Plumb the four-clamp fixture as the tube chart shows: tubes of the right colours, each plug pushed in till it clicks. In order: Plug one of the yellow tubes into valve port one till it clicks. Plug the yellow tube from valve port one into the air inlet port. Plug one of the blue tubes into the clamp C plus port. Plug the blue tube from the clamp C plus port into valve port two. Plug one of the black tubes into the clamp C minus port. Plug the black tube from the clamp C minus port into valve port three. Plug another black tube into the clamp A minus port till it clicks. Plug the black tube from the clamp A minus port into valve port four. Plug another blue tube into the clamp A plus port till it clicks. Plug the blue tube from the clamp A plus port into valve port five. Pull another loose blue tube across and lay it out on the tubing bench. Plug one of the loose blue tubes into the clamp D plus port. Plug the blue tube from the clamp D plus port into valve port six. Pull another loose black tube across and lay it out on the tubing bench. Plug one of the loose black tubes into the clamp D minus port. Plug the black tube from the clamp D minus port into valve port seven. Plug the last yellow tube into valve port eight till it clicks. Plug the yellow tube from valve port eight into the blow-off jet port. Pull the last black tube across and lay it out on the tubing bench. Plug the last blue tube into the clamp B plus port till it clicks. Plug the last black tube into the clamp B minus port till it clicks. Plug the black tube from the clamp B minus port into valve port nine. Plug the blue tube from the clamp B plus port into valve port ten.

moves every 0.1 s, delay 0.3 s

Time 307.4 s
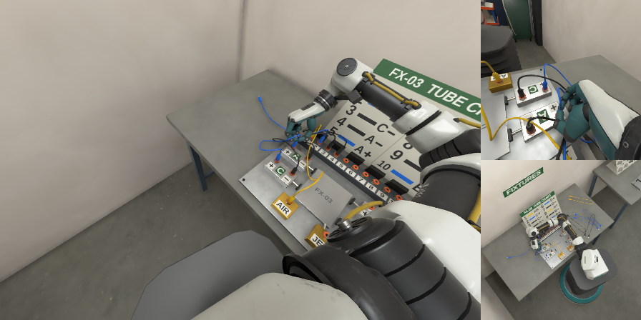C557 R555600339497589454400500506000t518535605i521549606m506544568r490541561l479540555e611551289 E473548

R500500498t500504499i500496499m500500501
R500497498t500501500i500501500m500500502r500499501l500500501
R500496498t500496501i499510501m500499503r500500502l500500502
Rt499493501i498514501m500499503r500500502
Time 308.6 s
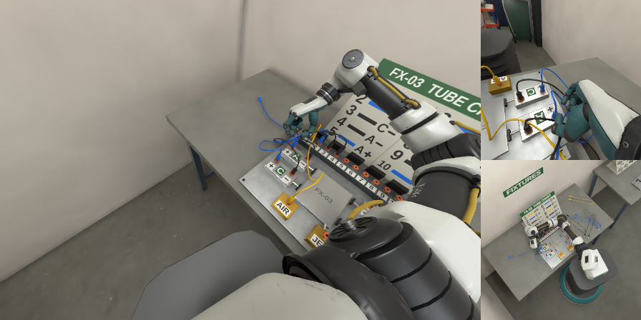C557 R555595341496589455400498506011t518528606i518565607m506543574r490541566l478540559e610554290 E473548

R482476525523488514500
R479485525523487514500
R476492525521487512500
R476496523519489511500
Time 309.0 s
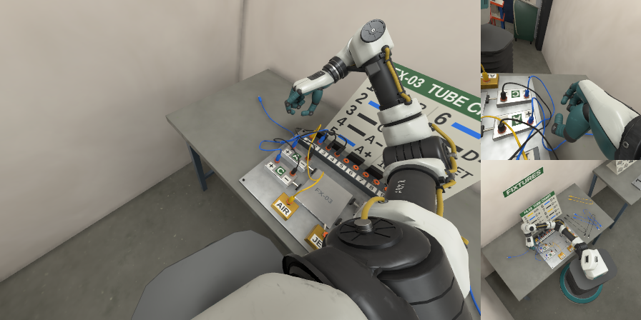C557 R550580354484597479402482489011t518528606i518565607m506543574r490541566l478540559e601565298 E473548

R478498519516491509500
R483498514512493506500
R489498507507496503500
hold
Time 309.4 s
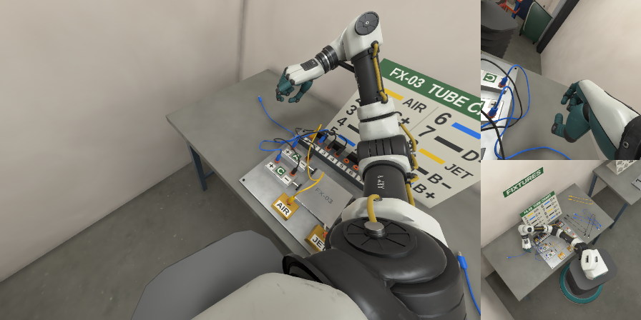C557 R541578365470596502410473467011t518528606i518565607m506543574r490541566l478540559e591571305 E473548

hold
hold
B501501499
B504505494
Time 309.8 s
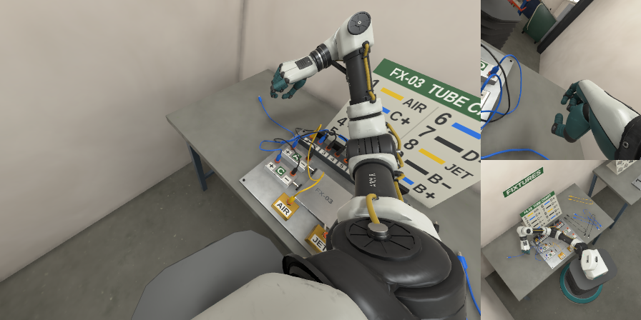C557 R538578367468594506412472462011t518528606i518565607m506543574r490541566l478540559e589573307 E473548

B508510488
B513516482
B518521475
B522526469
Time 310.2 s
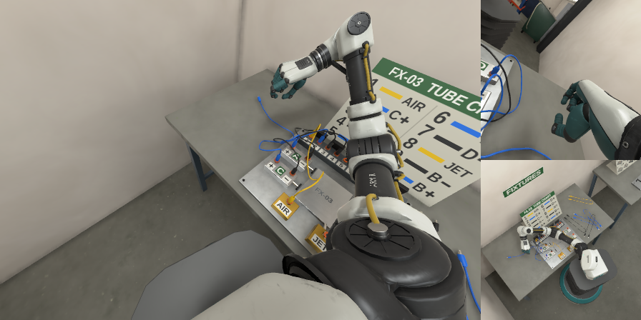C557 R537578367468594506412472462011t518528606i518565607m506543574r490541566l478540559e587573307 E473548

B526530464
B530534458
B534538454
B537542449
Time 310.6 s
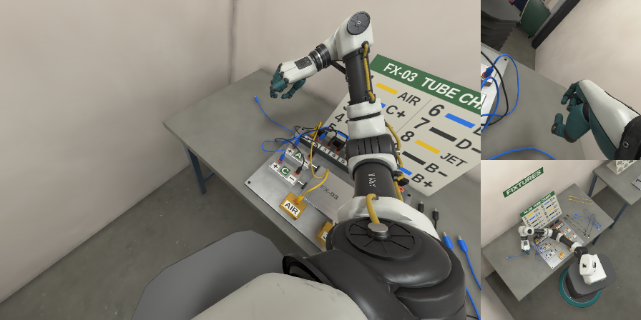C557 R537578367468594506412472462011t518528606i518565607m506543574r490541566l478540559e589573308 E473548

B541545445
B543548442
B545550439
B547551437
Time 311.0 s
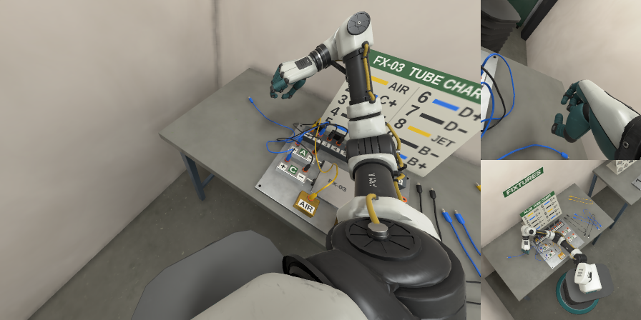C557 R538578367468594506412472462011t518528606i518565607m506543574r490541566l478540559e589573308 E473548

B548552435
B548553434
B549553435
B549553434
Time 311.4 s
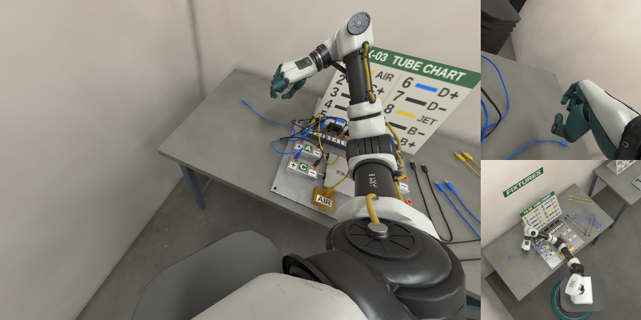C557 R538578368468594507412472462011t518528606i518565607m506543574r490541566l478540559e590573309 E473548

B547552436
B546551437
B545549440
B543547442
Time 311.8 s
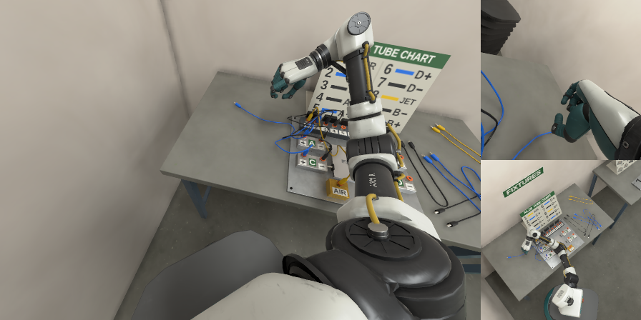C557 R538578367468594506412472462011t518528606i518565607m506543574r490541566l478540559e590573309 E473548

B540544445
B537541449
B534538454
B530535459
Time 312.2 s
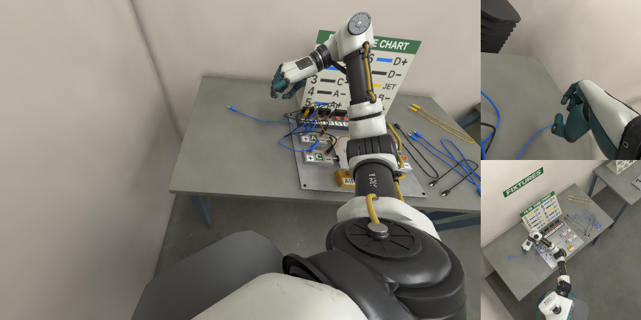C557 R538578367468594506412472462011t518528606i518565607m506543574r490541566l478540559e590573308 E473548

B525530464
B521525470
B517519476
B513514482
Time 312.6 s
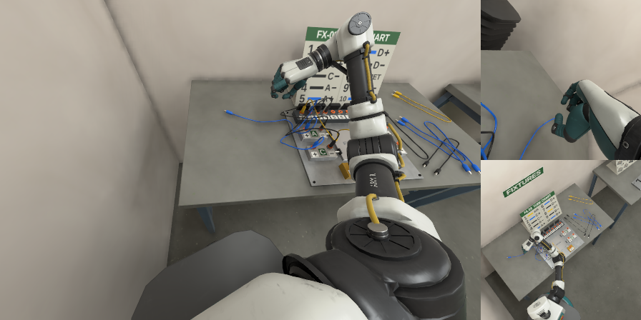C557 R538578367468594506412472462011t518528606i518565607m506543574r490541566l478540559e590573307 E473548

B508510488
B504505495
hold
hold
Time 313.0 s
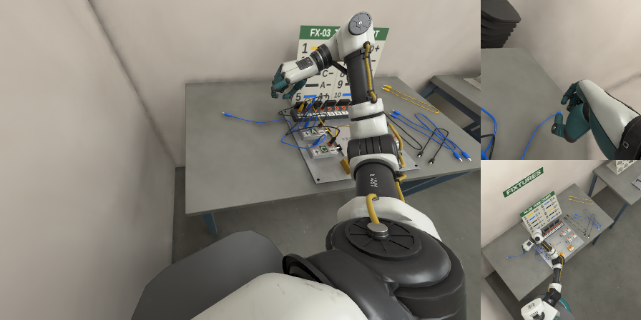C557 R539578367468594506412472462011t518528606i518565607m506543574r490541566l478540559e589573306 E473548

hold
hold
R491498504504497502500
R483498510509494504500
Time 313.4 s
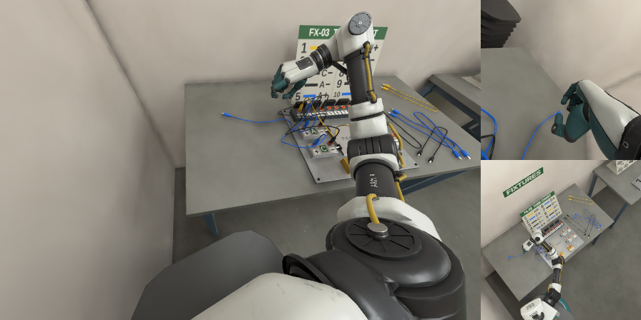C557 R538578367468594506412472462011t518528606i518565607m506543574r490541566l478540559e589573307 E473548

R473498516514490507500
R465498520518487509500
R459500522520485509500
R456502521521484509500
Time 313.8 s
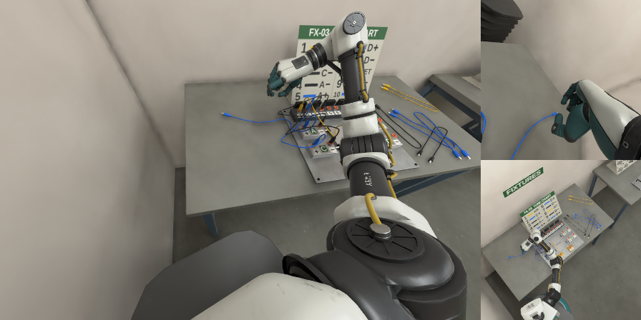C557 R532578372462591514416472453011t518528606i518565607m506543574r490541566l478540559e582575311 E473548

R454510518521482509500
R454519516521482509500
R457531512520482508500
R461539508519483506500
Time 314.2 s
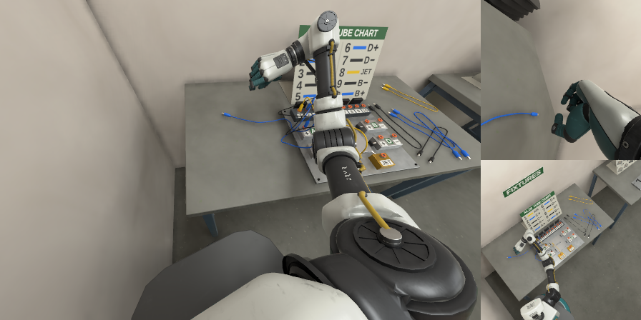C557 R514580381445579527434479428011t518528606i518565607m506543574r490541566l478540559e564578318 E473548

R467542503516485505500
R474537500513487504500
R485530499508493502500
R493523498504497501500
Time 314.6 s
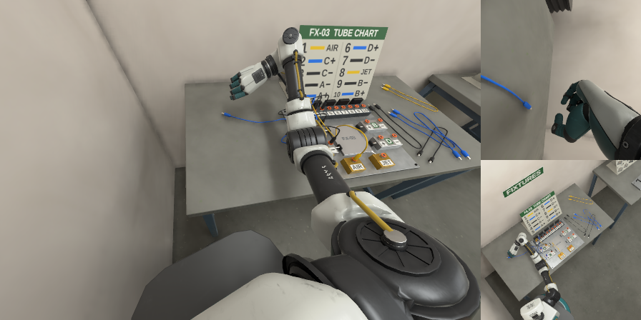C557 R499592386432567531453493412011t518528606i518565607m506543574r490541566l478540559e552581319 E473548

R498514498
R500505498
R500500498
R500499498
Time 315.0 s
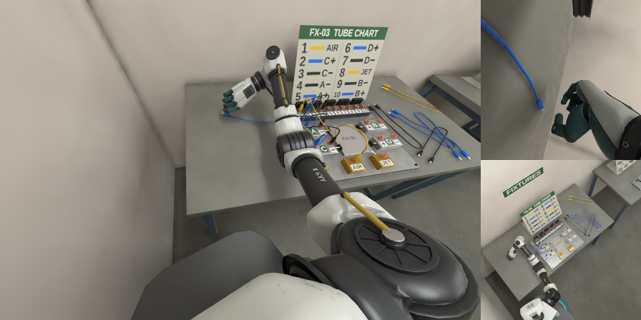C557 R493605386427561530462500408011t518528606i518565607m506543574r490541566l478540559e546584318 E473548

hold
hold
R499505499
R499512499
R499515499
